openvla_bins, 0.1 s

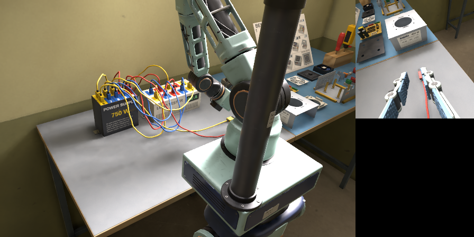R 260 -22 1192, 66 38 65, 44 50 -74, 30. Base. Camera 717, 4 -83 -55

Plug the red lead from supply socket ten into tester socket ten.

134 135 133 133 134 122 55 128 128 128
